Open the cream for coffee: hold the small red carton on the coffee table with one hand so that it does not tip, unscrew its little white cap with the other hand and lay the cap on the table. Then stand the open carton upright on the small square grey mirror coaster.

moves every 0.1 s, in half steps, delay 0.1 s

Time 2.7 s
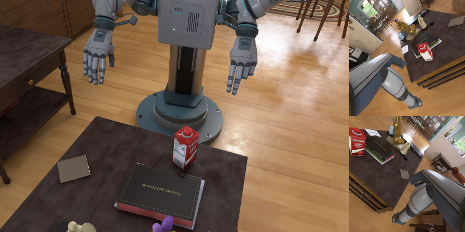C541 R450625449500600500481500402093t515490622i521603619m504605623r487605619l472601598e420562553 L551618433500600500520500598093t515510622i523397619m506395623r491468579l482468571e620565517

R500502500
hold
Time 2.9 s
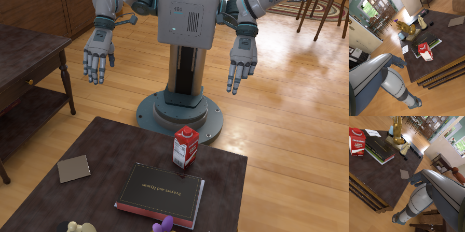C541 R450625449500600500481500402093t515490622i521603619m504605623r487605619l472601598e420562553 L551618433500600500520500598093t515510622i523397619m506395623r491468579l482468571e620565517

R506502495497502494500
R513504488493506487500
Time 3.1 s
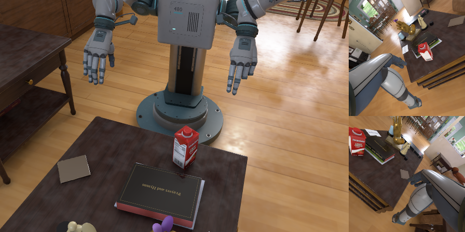C541 R450625449500600500481500402093t515490622i521603619m504605623r487605619l472601598e420562552 L551618433500600500520500598093t515510622i523397619m506395623r491468579l482468571e620565517

R523506481490508480500
R531508474488510475500
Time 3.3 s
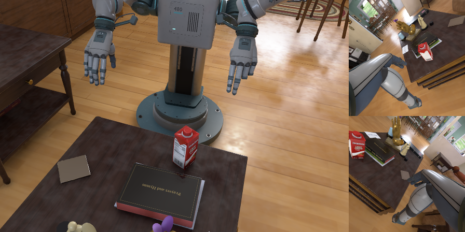C541 R452626448506600497478498403093t515490622i521603619m504605623r487605619l472601598e419563552 L551618433500600500520500598093t515510622i523397619m506395623r491468579l482468571e620565517

R537508469486512472500
R543508464486512470500
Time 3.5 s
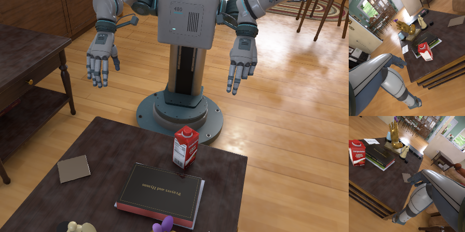C541 R457626444516598492474497404093t515490622i521603619m504605623r487605619l472601598e420563550 L551618433500600500520500598093t515510622i523397619m506395623r491468579l482468571e620565517

R546508461486512470500e505508473
R546508458486512472500e510508469
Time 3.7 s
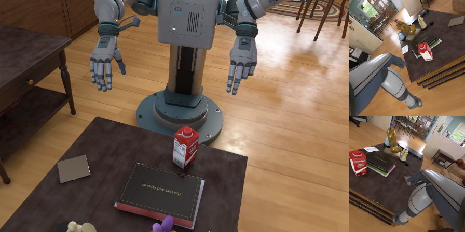C541 R461627441524596488470495405093t515490622i521603619m504605623r487605619l472601598e421563549 L551618433500600500520500598093t515510622i523397619m506395623r491468579l482468571e620565517

R547510457486512472500
R546512455484512471500
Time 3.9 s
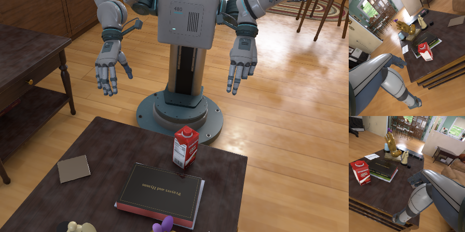C541 R466628437534592482465494407093t515490622i521603619m504605623r487605619l472601598e422564545 L551618433500600500520500598093t515510622i523397619m506395623r491468579l482468571e620565517

R547514454484512471500
R550516454484512471500e519514458
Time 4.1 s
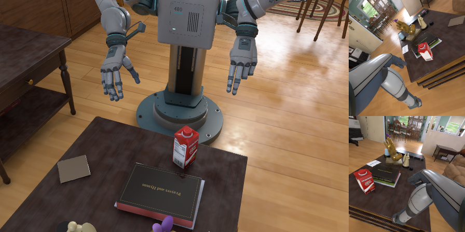C541 R472629432542587475460493409093t515490622i521603619m504605623r487605619l472601598e424564541 L551618433500600500520500598093t515510622i523397619m506395623r491468579l482468571e620565517

R551520456486512470500e505534455
R547522457486512470500
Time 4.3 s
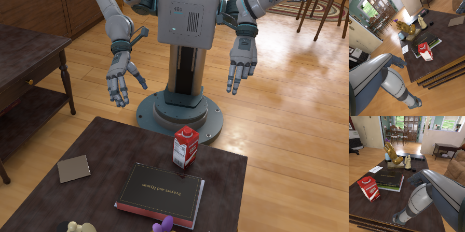C541 R479631425552579467454494411093t515490622i521603619m504605623r487605619l472601598e427568534 L551618433500600500520500598093t515510622i523397619m506395623r491468579l482468571e620565517

R544526457484512471500
R543530458484512471500
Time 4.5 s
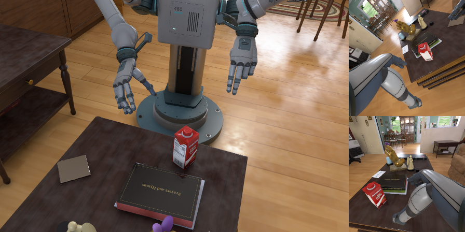C541 R484632422558573463451495413093t515490622i521603619m504605623r487605619l472602598e427571531 L551618433500600500520500598093t515510622i523397619m506395623r491468579l482468571e620565517

R540534461486512470500e483604461
R537536463486514470500e486620467
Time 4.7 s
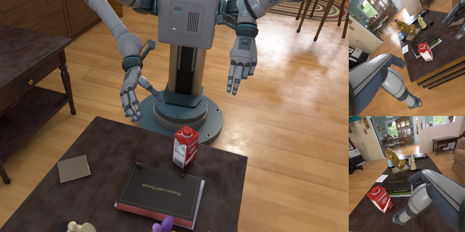C541 R489635417563564457447496415093t515490622i521603619m504605623r487605619l472602598e425580526 L551618433500600500520500598093t515510622i523397619m506395623r491468579l482468571e620565517

R531542469486514472500e493620474
R525544474487512477500e502608482
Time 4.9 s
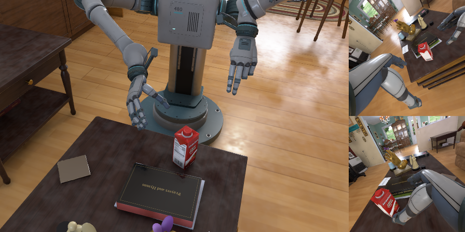C541 R494639413568554451443498418093t515490622i521603619m504605623r487605619l472602598e424592522 L551618433500600500520500598093t515510622i523397619m506395623r491468579l482468571e620565517

R522544480491508484500e511592485 Le500506500
R518540484e512568492
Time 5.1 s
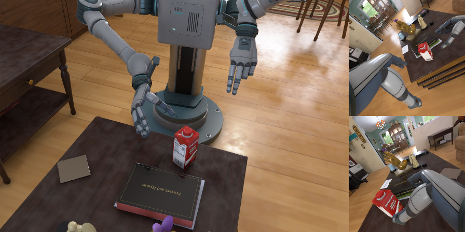C541 R497643410570546446439500421093t515490622i521603619m504605623r487605619l472602598e425604520 L551618433500600500520500598093t515510622i523397619m506395623r491468579l482468571e620566517

R513526491499500499500
hold
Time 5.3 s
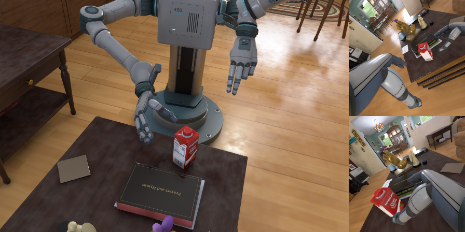C541 R499647408571543444438500421093t515490622i521603619m504605623r487605619l472602598e426612519 L551618433500600500520500598093t515510622i523397619m506395623r491468579l482468571e620566517

hold
hold
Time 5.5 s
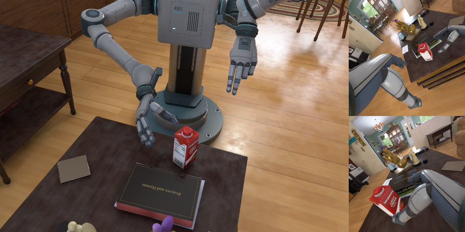C541 R500649407571543444438500421093t515490622i521603619m504605623r487605619l472602598e427613518 L551618433500600500520500598093t515510622i523397619m506395623r491468579l482468571e620565517

R535508476t500502500i500498501m500498500r500498500l500499501e532530479
R567516452t500512500i500489503m500488500r500488500l500492504e567556460
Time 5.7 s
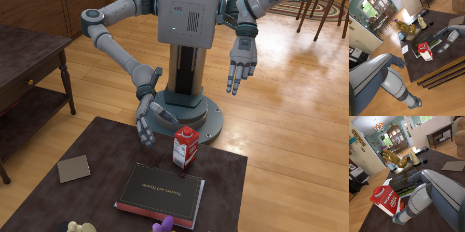C541 R500649407571543444438500421093t515490622i521603619m504605623r487605619l472602598e427613518 L551618433500600500520500598093t515510622i523397619m506395623r491468579l482468571e621565517

R573520447500502500500m500488500l500492504e580556460
R560510453t500511500i500490503m500488500r500489500l501492504e574536468
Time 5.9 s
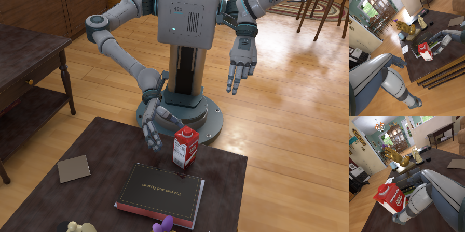C541 R507650402571543444439500421092t515494622i521600620m504601623r488601620l472599600e434619514 L551618433500600500520500598093t515510622i523397619m506395623r491468579l482468571e620566517

R541506471t500512500i500491502m500488500r500490500l501493503
R522502485t500511500i500483501m500488500r500489500l500493503
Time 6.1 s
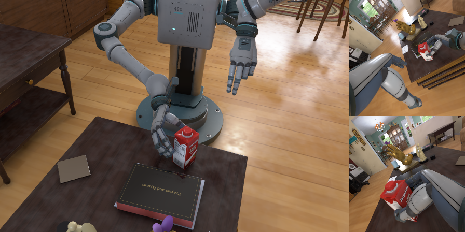C541 R514651397571543444438500422076t515502622i521593622m504593623r488593620l472593603e442623511 L551618433500600500520500598093t515510622i523397619m506395623r491468579l482468571e620565517

Rt500509500i500488501m500488500r500490500l500490503
Rt500494500i500491500m500488500r500490500l500489503
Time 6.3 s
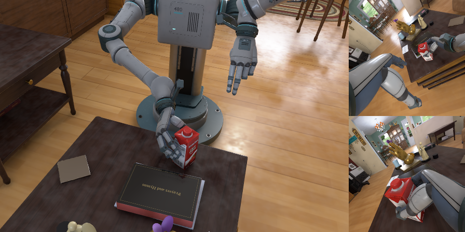C541 R516652395571543444438500422062t515508622i521585623m504585623r488586620l472589604e445624509 L551618433500600500520500598093t515510622i523397619m506395623r491468579l482468571e620566517

Ri500506500m500495500r500490500l501490502
Rm500495500r500495500l500497501
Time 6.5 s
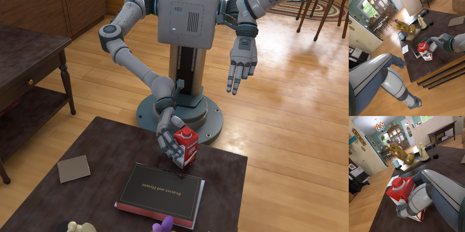C541 R516652395571543443438500422056t515507622i521578623m504576623r488579620l472580607e445624509 L551618433500600500520500598093t515510622i523397619m506395623r491468579l482468571e620566517

R501500499t500508499i500503499m500499499l500499500
Rt501519499i499494500m500496499
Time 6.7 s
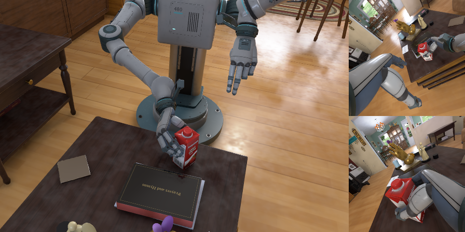C541 R516652395571542443438500422062t515503622i521583624m504576623r488575620l472578607e445624509 L551618433500600500520500598093t515510622i523397619m506395623r491468579l482468571e620566517

Rt501524497i499489500m500495498
Rt501518498m500493498r500499499
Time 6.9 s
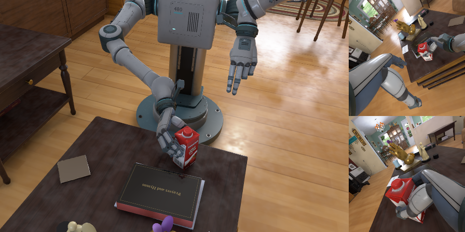C541 R517652395571542443438500422055t515510622i521581623m504576623r488575620l472578607e446624509 L551618433500600500520500598093t515510622i523397619m506395623r491468579l482468571e620566517

Rt500519497i500490499m500486497r500493499l500496501
Rt499518497m501485497
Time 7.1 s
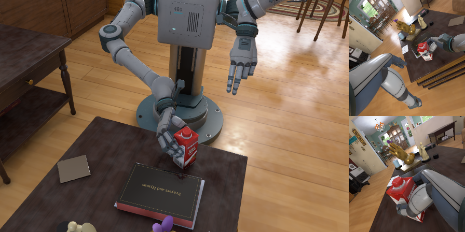C541 R517652395571542443438500422050t516513622i520579623m504577623r487576620l472578607e446624509 L551618433500600500520500598093t515510622i523397619m506395623r491468579l482468571e620566517

Rt499519496r500495499l500496501
Rm501488497r501495499
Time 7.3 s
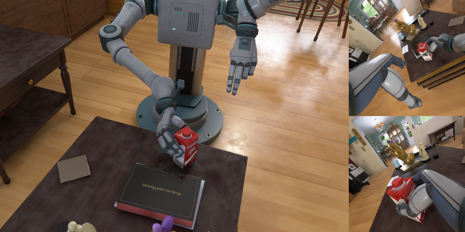C541 R516652395571542443438500422049t516512623i521577623m504575623r487574620l472574608e446624509 L551618433500600500520500598093t515510622i523397619m506395623r491468579l482468571e620566517

hold
hold
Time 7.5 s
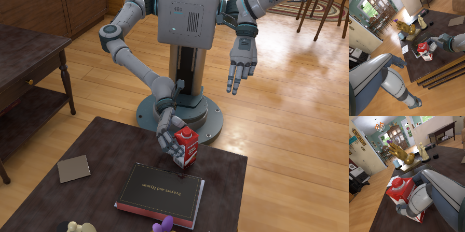C541 R516652395571542443438500422049t517512623i521576623m504575623r487574619l472573608e446624509 L551618433500600500520500598093t515510622i523397619m506395623r491468579l482468571e620566517

R500492500 L500492500t500488500i500510503m500512500
R500486500 L499486499
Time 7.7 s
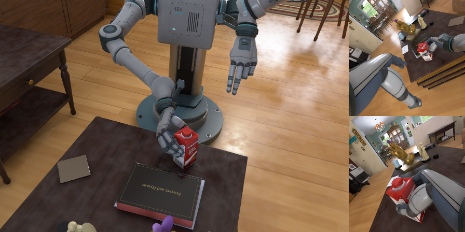C541 R516652395571542443438500422049t517512623i521576623m504575623r488574619l472573608e446624509 L551618433500600500520500598093t515510622i523397619m506395623r491468579l482468571e620566517

R500484503500494500500t498520495r500496499 L485490492500504500500t500489500m500511500
R500488506500488500500 L470502485500508500500t500489500i500511502m500511500
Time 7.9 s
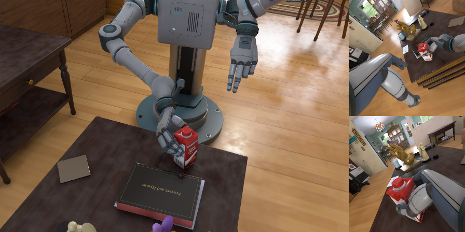C541 R516651395571543443438500422049t516512623i521577623m504575623r488574619l472573608e445623509 L551617433500600500520500598082t515501622i523404621m506404623r491468579l482468571e620565517

R495490507500478500500 L460508477500508500500t500495500i500502500m500502500r500501499l501500499
R497490508500470500500 L459508476500508500500t500486500i500506501m500506500r500501496l501500497
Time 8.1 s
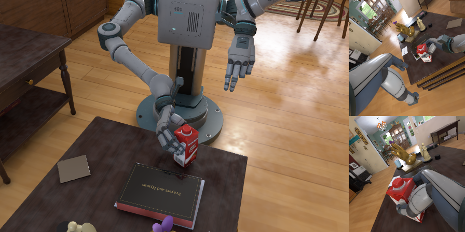C541 R517649395573543447441500419049t516513623i521577623m504575623r488574619l472573608e444622509 L548617431500600501523500597072t515496622i523408622m506409623r491468579l482468571e618564515

R495490513500466500500 L453508475500510500500t500499500i500504500r500500499l501500500
R498494515500464500500 L453510475499510501500t500500499
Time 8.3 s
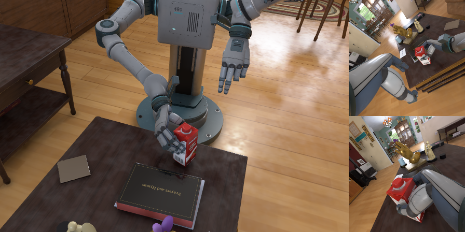C541 R516649397578543455450500413049t516513623i521577623m504575623r487574619l472573608e442618510 L543617428500600501526499597065t515491622i523411623m506411623r491469578l482468570e614564512

R496494517500466500500 L453512472499510501500t500503500i500501500
R496492517500466500500 L454512474500510500500t501489499i500506501m500508499r500501498l501500498
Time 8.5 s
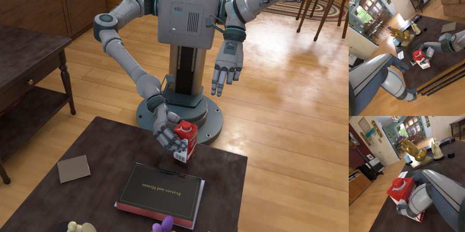C541 R517648399584543466463500407049t516513623i521577623m504575623r487574619l472573608e440612509 L538619425500600501529499596060t515490622i523415623m506415623r491469577l482468570e610564508

R492494515500466500500 L454514474500510500500t500499500i501500500m501500500r500501500l500499500
R491494514500468500500 L454514474499510501500t500502500i500499500l500499501
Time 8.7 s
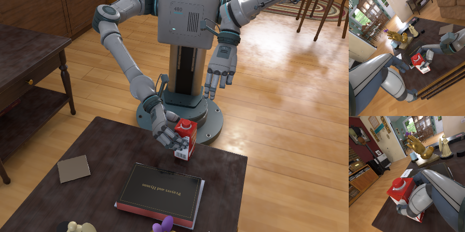C541 R517648401588543477475500403049t516513623i521577623m504576623r487574619l472573608e443603508 L533620422500600501533499594057t515488622i523416623m506417623r491469578l482468570e605564505

R496498517500466500500t498519496m501487497r500496500 L454516474499510501500m500496500r500500501
R498502518501466501500 L459518476500510500500
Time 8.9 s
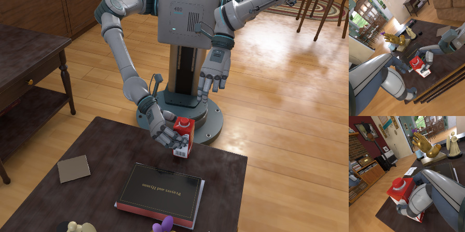C541 R515648403590542490490500401049t516513623i521577623m504576623r487574619l472573608e449596507 L527622418500600501538499593058t515488622i524415623m507416623r491469578l482468570e599566500

R499504517501466501500 L461518478500510500500
R499504514500466500500e542526483 L464520479499510501500
